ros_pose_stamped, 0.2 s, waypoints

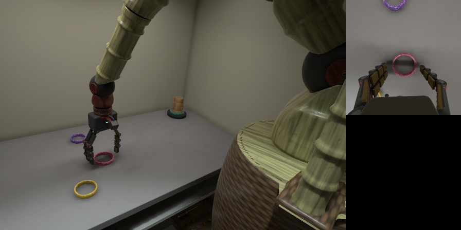R 624 193 894, 0 0 -100, 0 -100 0, 99. Base. Camera -41 551 1432, 61 -67 -43, -69 -71 11
pose: {position: {x: 0.6240, y: 0.1927, z: 0.8944}, orientation: {x: -1.000, y: 0.002, z: 0.000, w: 0.000}}
gripper: {position: 0.0989}
base: {forward: 0.0000, left: 0.0000, turn_left: 0.000}

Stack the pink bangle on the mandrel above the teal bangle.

pose: {position: {x: 0.6265, y: 0.1921, z: 0.8925}, orientation: {x: -1.000, y: 0.002, z: 0.000, w: -0.001}}
base: {forward: 0.0002, left: 0.0002, turn_left: 0.000}
